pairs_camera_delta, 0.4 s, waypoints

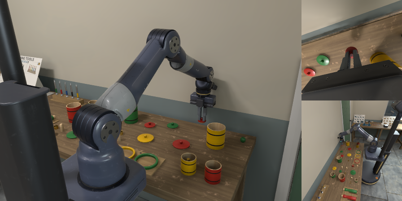R 249 85 1231, 3 92 39, 86 17 -48, 12. Base. Camera 1432, -4 -92 -38

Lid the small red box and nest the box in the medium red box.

position x=-68 y=-24 z=-15 rotation rx=-0.1 ry=-0.1 rz=+0.1 grip=-12 | base forward=+0 left=+0 turn_left=+0.0
